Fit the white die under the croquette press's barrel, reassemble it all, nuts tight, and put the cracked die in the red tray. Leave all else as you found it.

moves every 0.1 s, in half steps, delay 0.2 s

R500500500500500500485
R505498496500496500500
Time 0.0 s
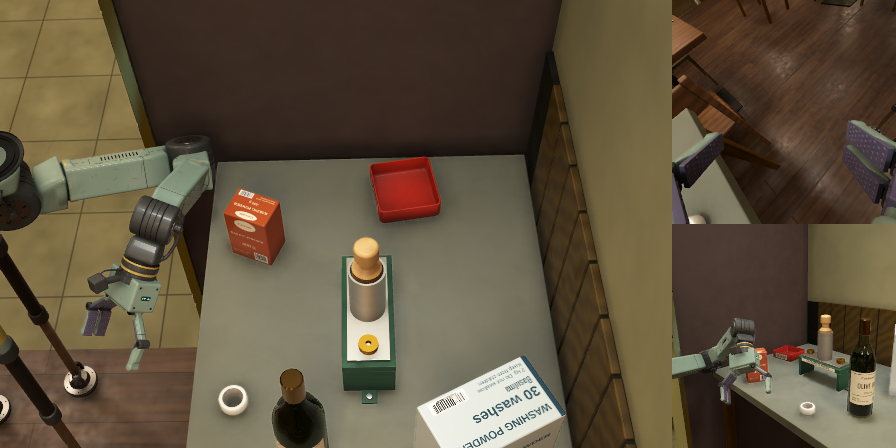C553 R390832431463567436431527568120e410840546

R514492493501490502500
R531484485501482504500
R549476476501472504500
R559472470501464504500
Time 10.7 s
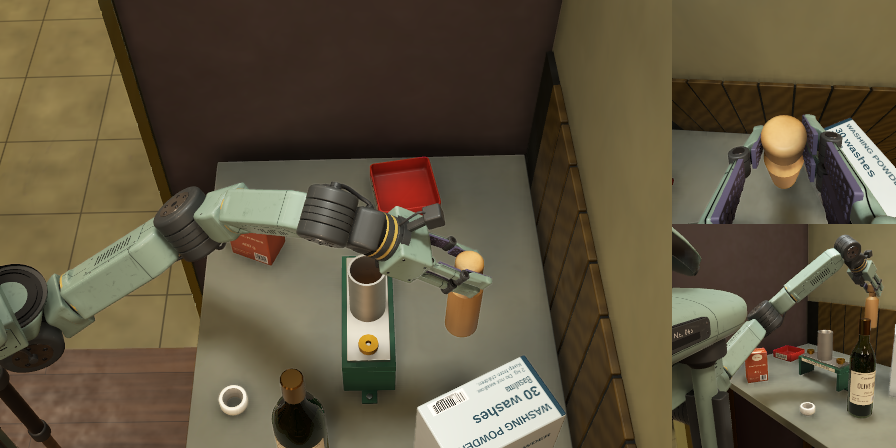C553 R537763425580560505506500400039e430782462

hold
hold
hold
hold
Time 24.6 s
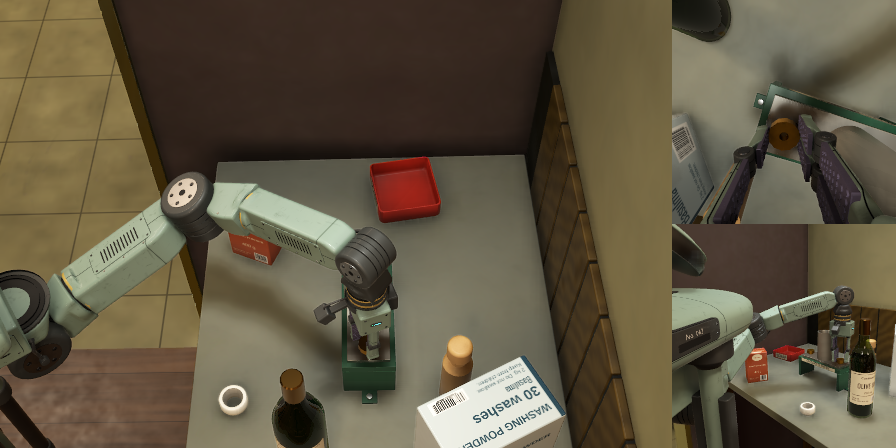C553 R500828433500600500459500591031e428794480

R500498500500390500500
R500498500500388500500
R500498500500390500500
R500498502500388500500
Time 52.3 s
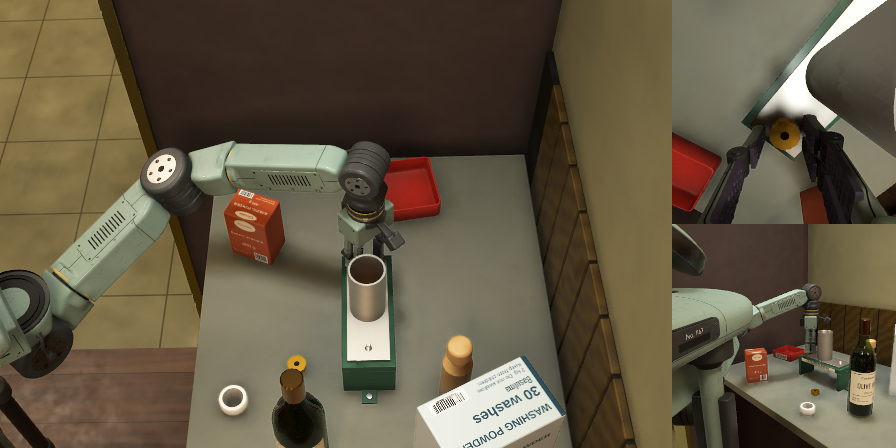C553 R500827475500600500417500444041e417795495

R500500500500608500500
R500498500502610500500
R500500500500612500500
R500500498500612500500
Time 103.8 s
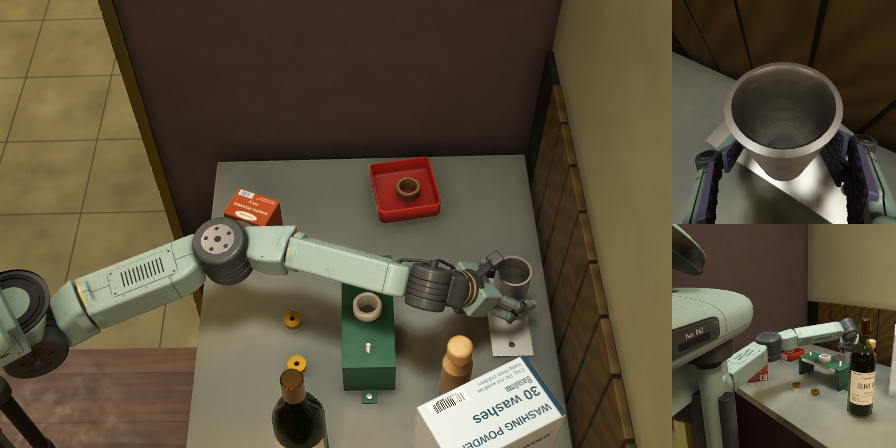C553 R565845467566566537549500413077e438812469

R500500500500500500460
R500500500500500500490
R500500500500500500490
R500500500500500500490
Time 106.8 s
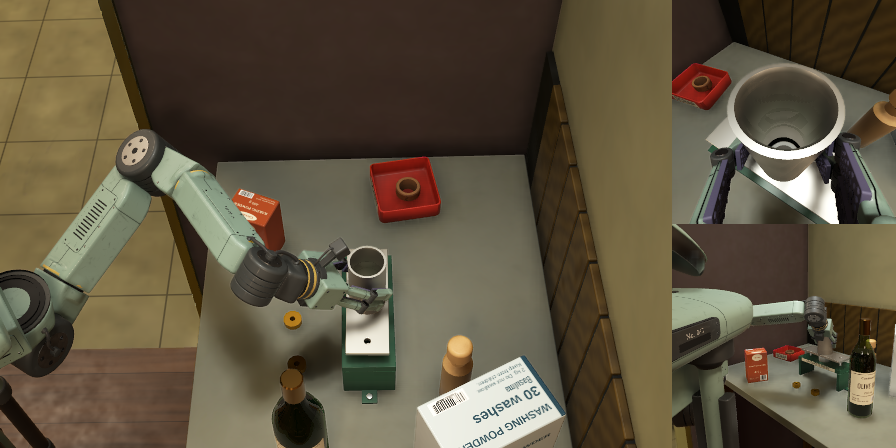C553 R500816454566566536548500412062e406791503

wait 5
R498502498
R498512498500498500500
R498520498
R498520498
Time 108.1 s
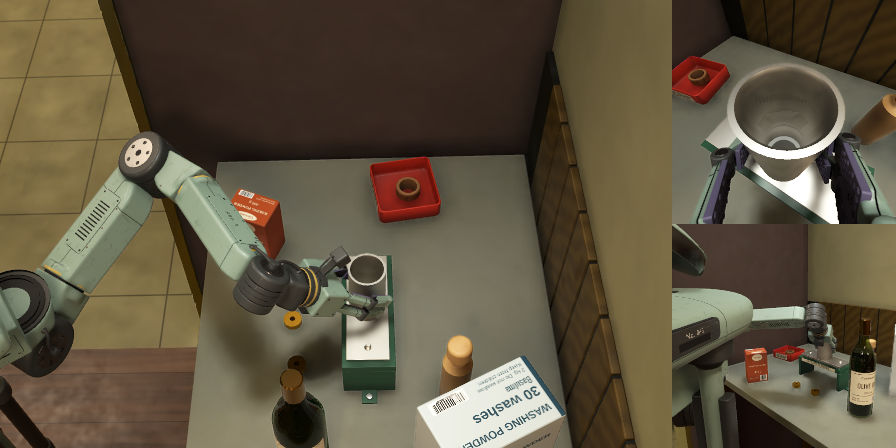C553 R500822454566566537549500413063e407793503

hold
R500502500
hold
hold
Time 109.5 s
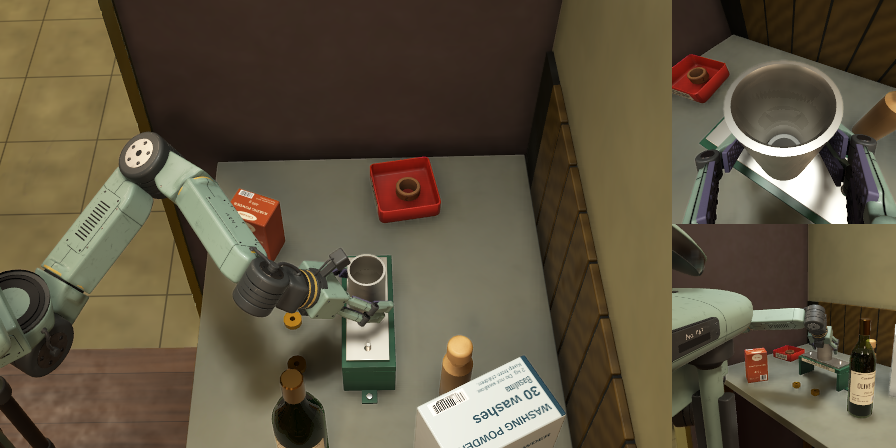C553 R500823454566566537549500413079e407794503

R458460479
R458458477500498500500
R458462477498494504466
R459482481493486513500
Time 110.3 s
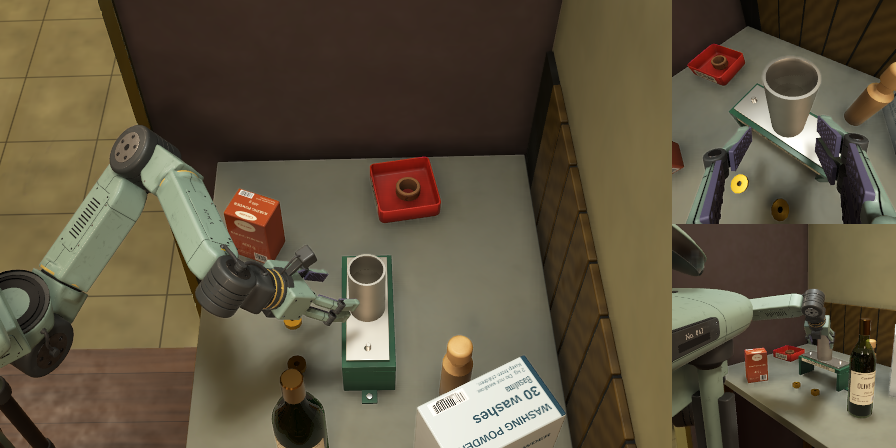C553 R484812447557572540557500418067e406785500

R460538503481472519500
R464538507479472519500e494502506
R467536512479472517500e485496511
R471536520479470516500e485510519
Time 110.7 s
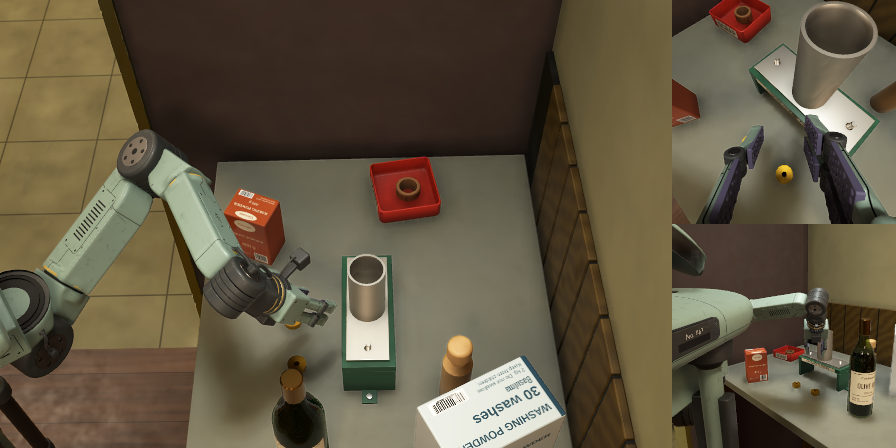C553 R475819446537584539573500432045e408787499

R476538526477472516500e484524525
R480536531477472516500e472510526
R484536535477472514500e464506529
R486536535475472510500
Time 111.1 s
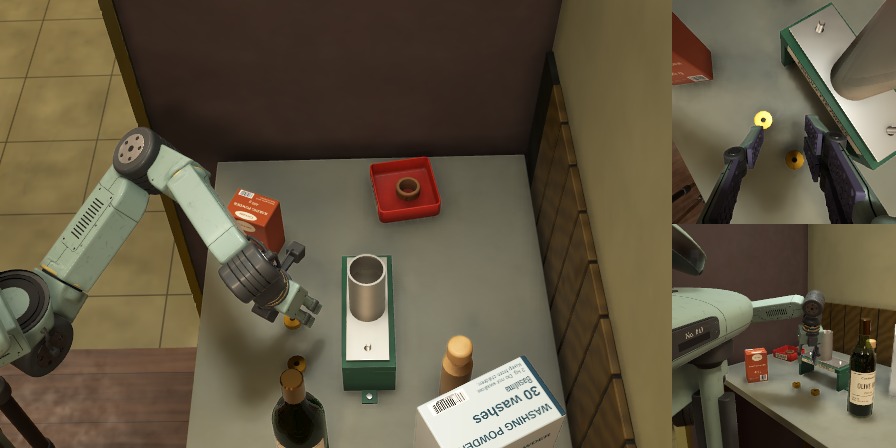C553 R469827450519593531586500449045e405789502

R488540531475472510500
R490542527474472508500
R493542521474474508500
R495534512480480505500
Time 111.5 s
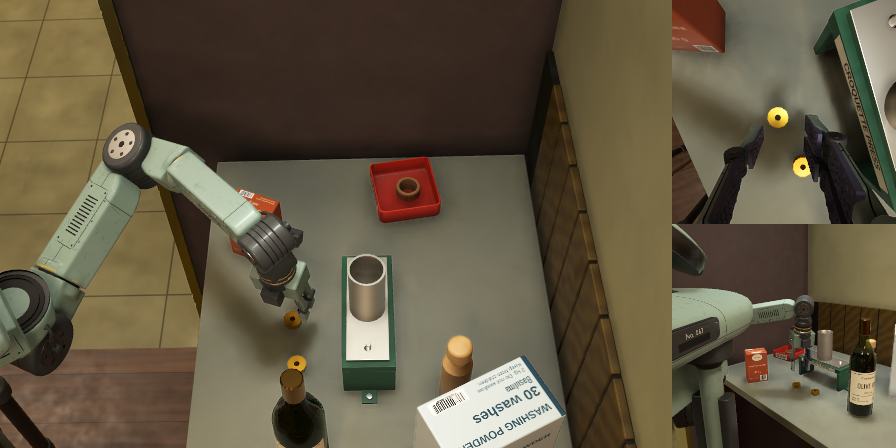C553 R466835457505599515595500468045e398794509

R498524504488486503500e485508511
R500512500494492500500e488496505
hold
hold
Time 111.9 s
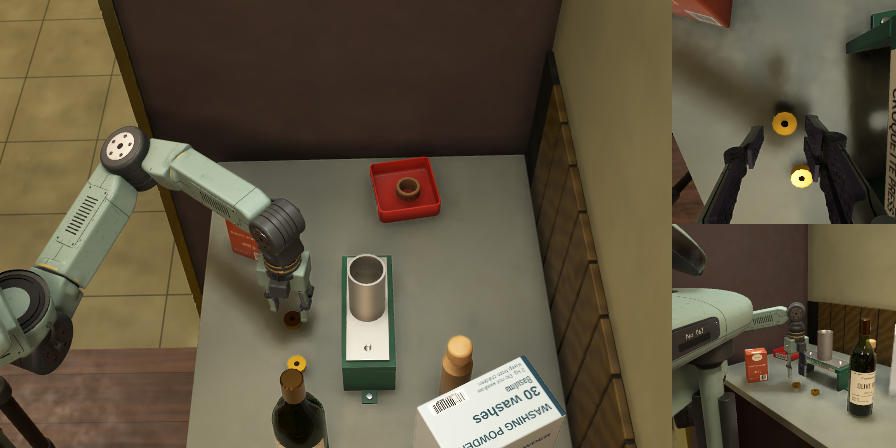C553 R465843460500600501599500484045e394800514

hold
R500508500
R500520500
R500530500
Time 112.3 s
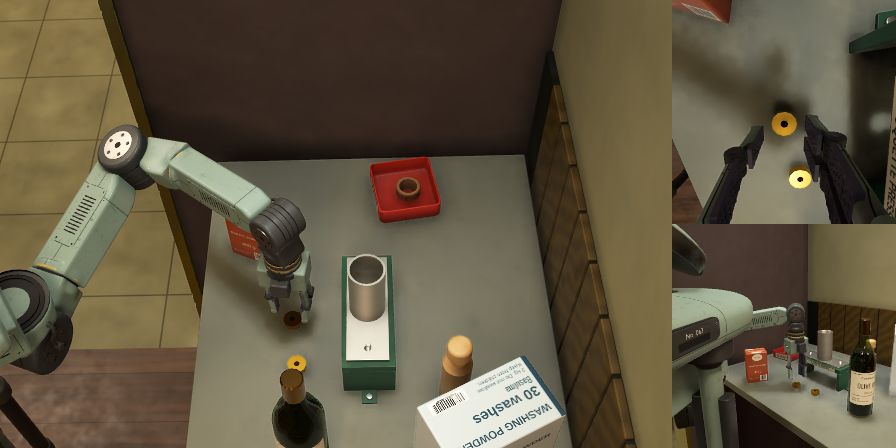C553 R465843460500600500599500485045e394800514

R500534500
R500530502
R500522500
R500512500
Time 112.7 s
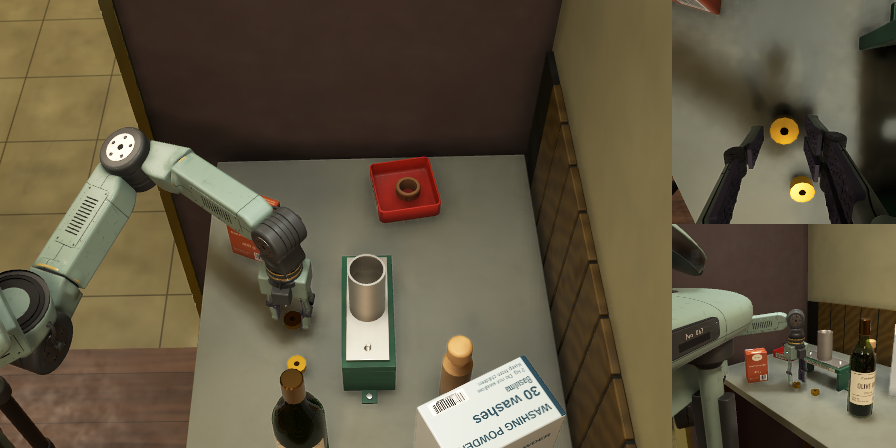C553 R465850460500600500599500485045e394802514

hold
hold
R498500500500500500460
R500500500500500500460
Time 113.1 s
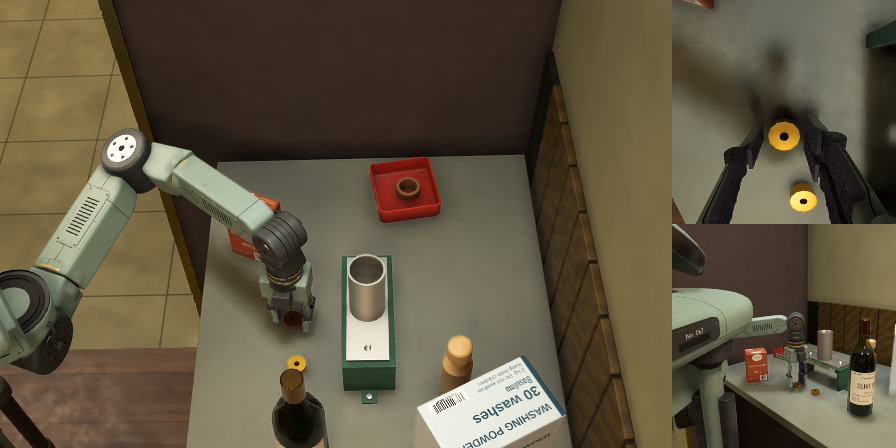C553 R465852460500600500599500485045e394804515

R500500500500500500460
R500500500500502500460
hold
R500500500500500500500
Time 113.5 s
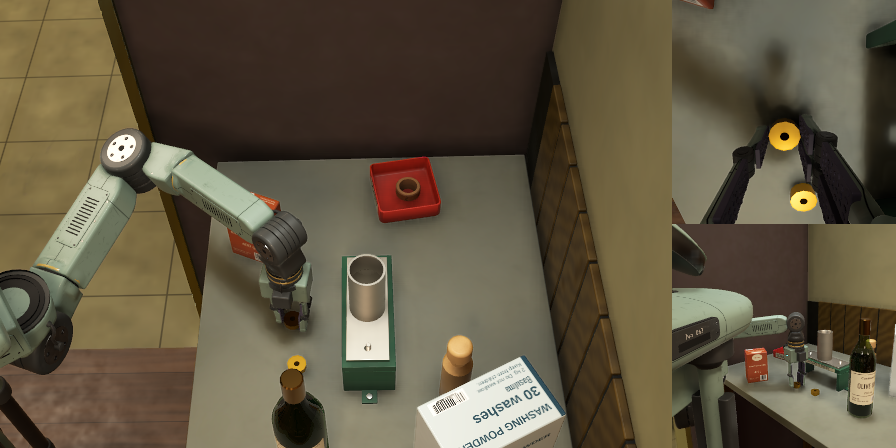C553 R465852460500600500599500485033e394804515

hold
hold
hold
hold
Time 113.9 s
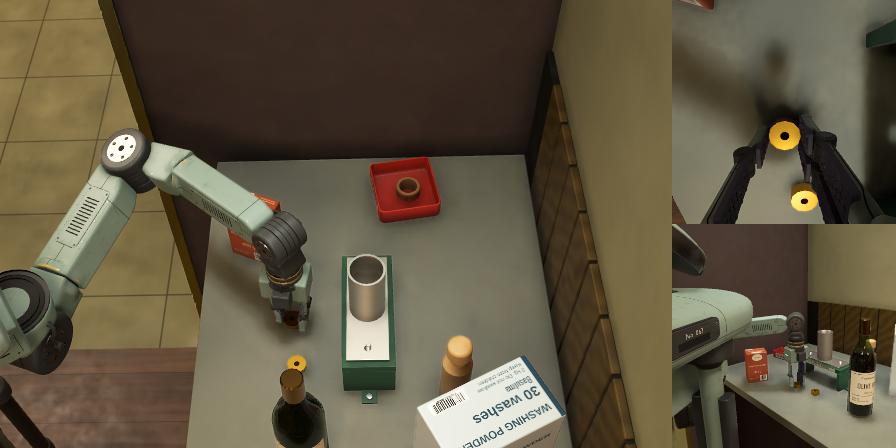C553 R465852460500600500599500484032e394804515

R500486500500498500500
R500470500500494500500
R504448506500482500500
R511432511500472500500
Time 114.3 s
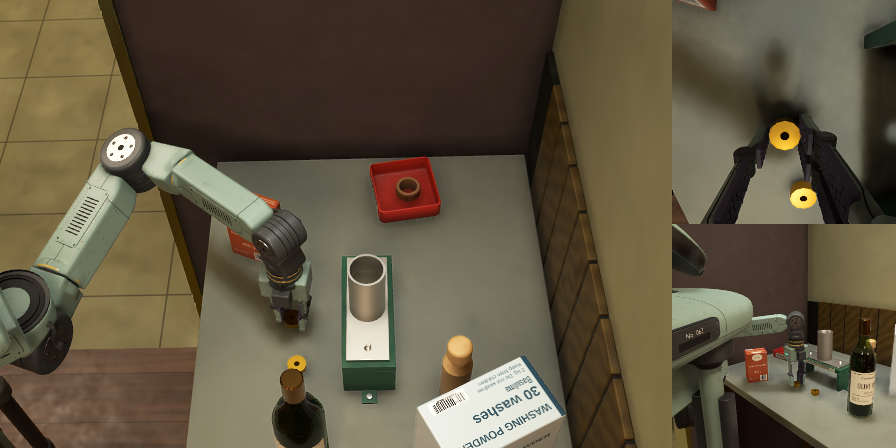C553 R465850460500600500599500485032e394803515

R519430521500466500500
R526434530500462500500
R535438540500462500500e509470483
R543444543502462500500e517476481
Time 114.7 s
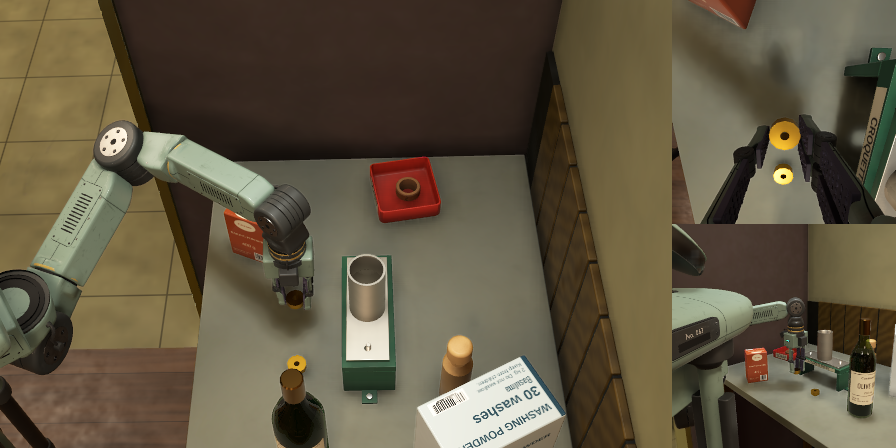C553 R468837464500600500600500507032e393795512

R553456538502462500500
R560466532502462500500
R566478521500462498500
R571488511502462498500
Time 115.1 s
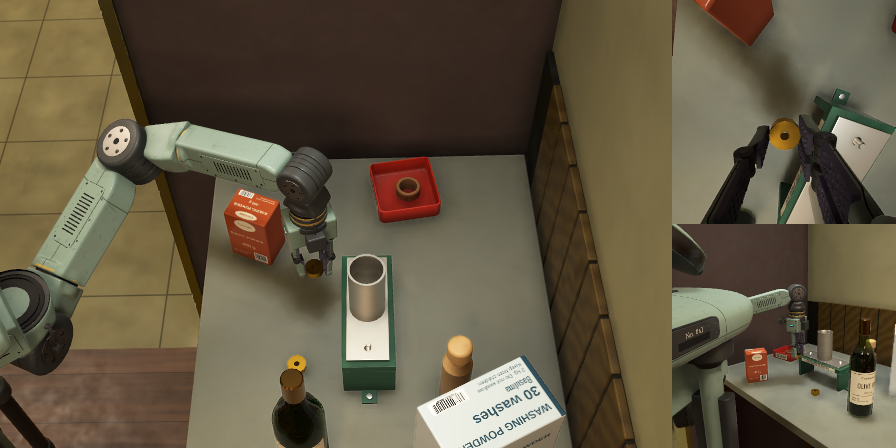C553 R478825472499600500594501535032e397789508

R577494505502462498500
R572500499502468498500
R554502498502476498500
R534504498500484498500
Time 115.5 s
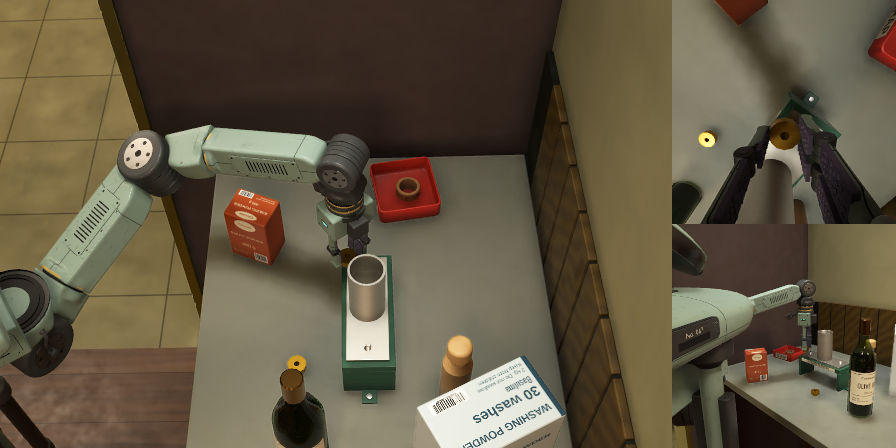C553 R493823475499600500580501560032e408787499

R518502499
hold
hold
hold
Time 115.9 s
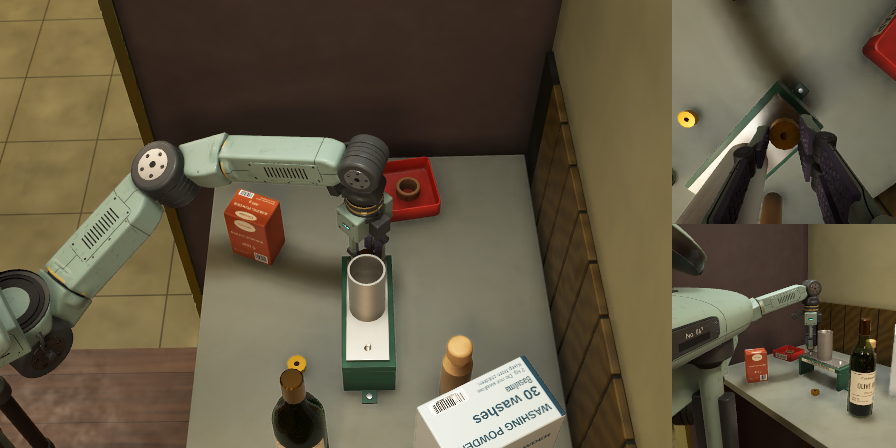C553 R500823474500600500574500568032e415788493

R500508500
R500516500
R500520500
R500518500
hold
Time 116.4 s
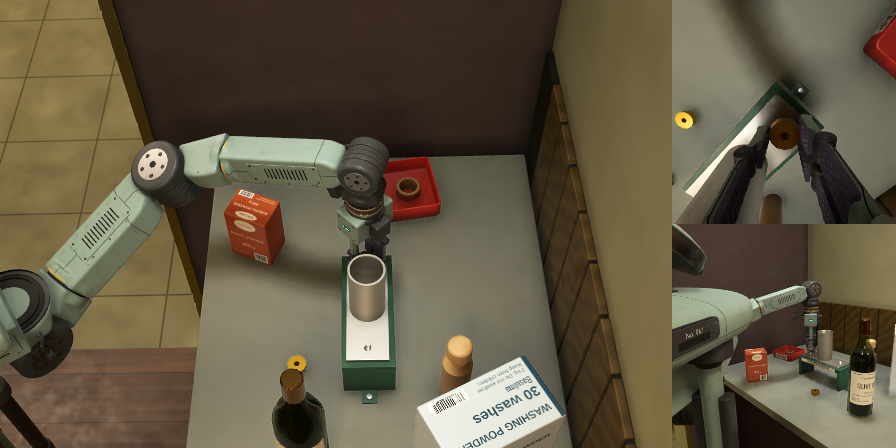C553 R500825474500600500574500568032e415788493

R500504500
hold
hold
R500504500500522500500
R500504500500548500500
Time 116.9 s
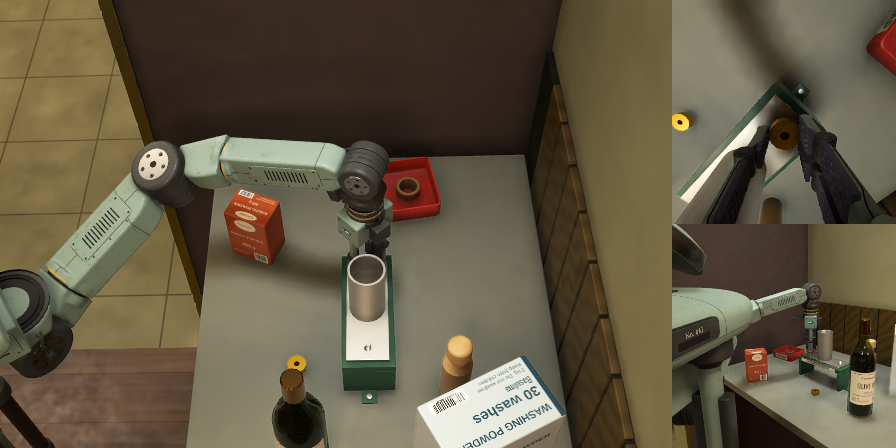C553 R500827474500600500574500568032e415789494

R500504500500574500500
R500504500502596500500
R500504500502606500500
R500504500500608500500
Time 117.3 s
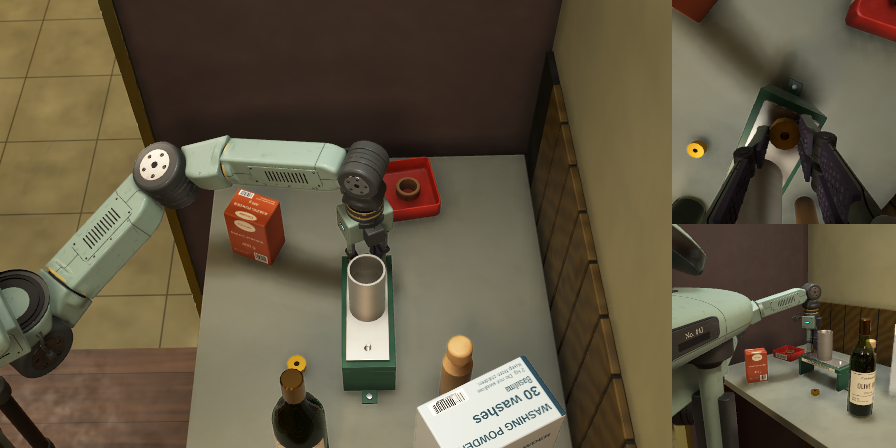C553 R500827474500600500594500533032e415790494

R500504500500606500500
R500504500500606500500
R500504500500608502500
R500504500500606502500
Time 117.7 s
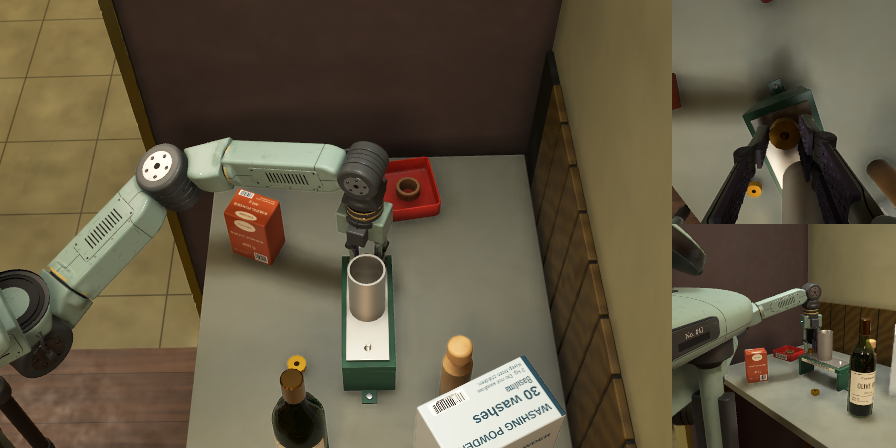C553 R500827475501600500589500455032e416792495

R500504500500608500500
R500504500500608502500
R500504500500610502500
R500504500500608500500
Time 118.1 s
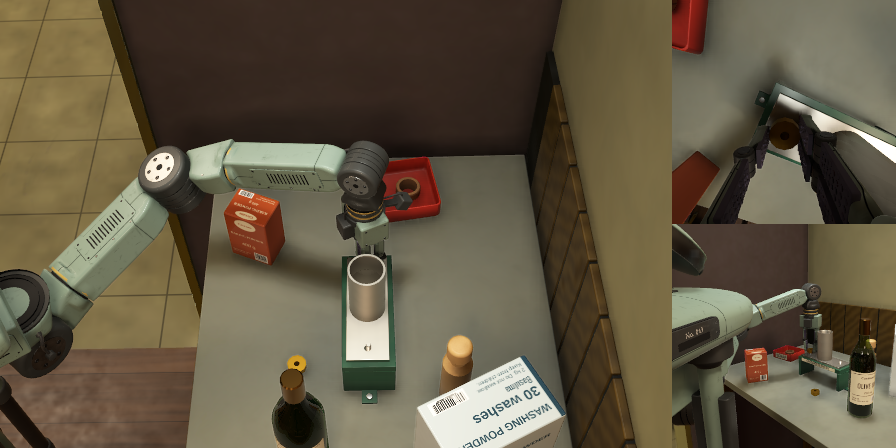C553 R500827475501600500532500405032e416794495

R500504500500606500500e500500500
R500504500500608502500
R500504498502608502500
R500504498500606500500
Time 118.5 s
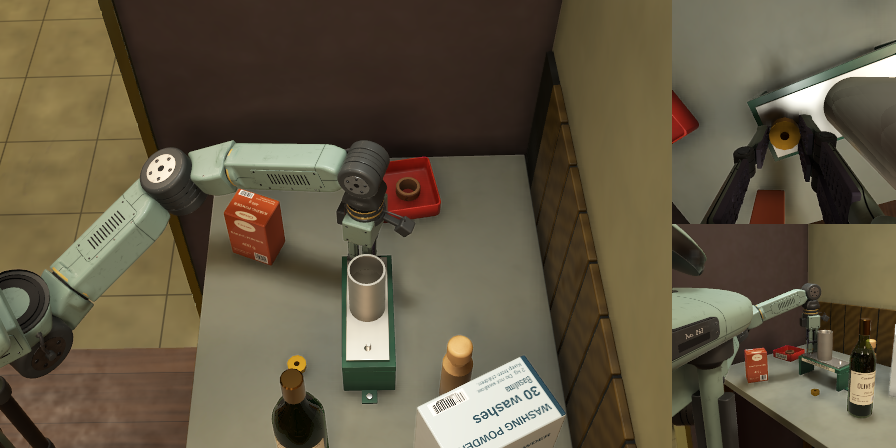C553 R500827475500600500454500411032e417795495

R500504498500608500500
R500504498500608500500
R500504498500608500500e496490500
R500506498500608500500
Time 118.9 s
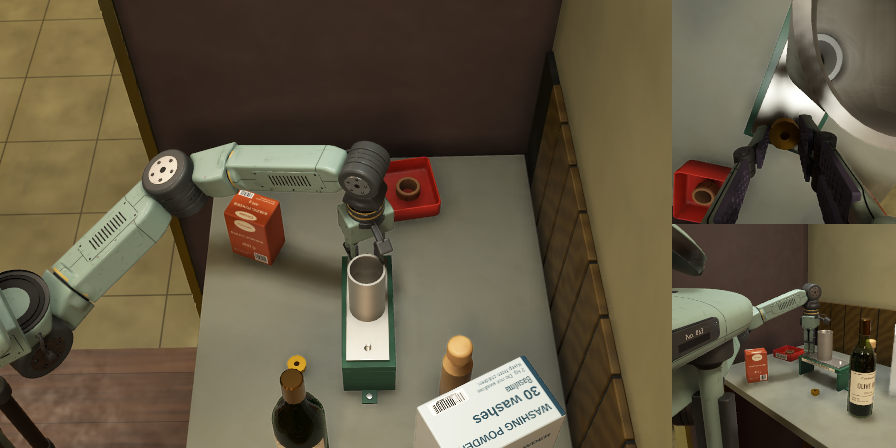C553 R500827475500600500404500470032e417796495

R498506500500608500500
R498506500500606500500
R498506498500606502500
R498506498500606502500
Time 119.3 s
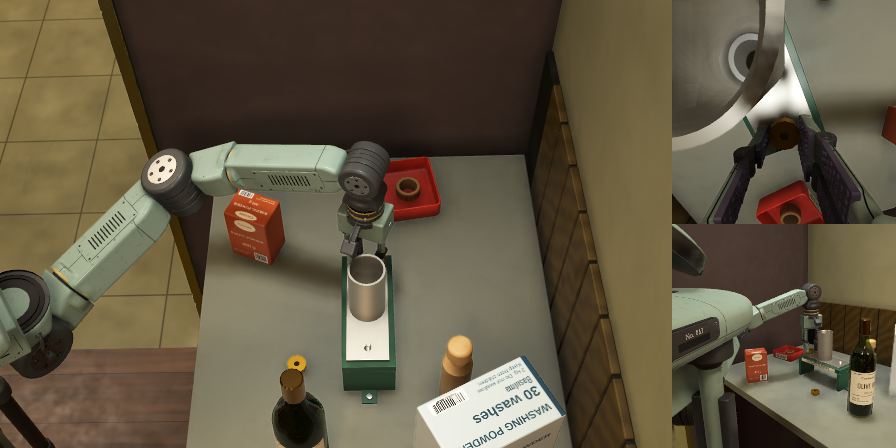C553 R500827474501600500412500548032e417796495

R498506500500608500500
R498506500502602500500
R498506500502586502500
R498506500500564502510
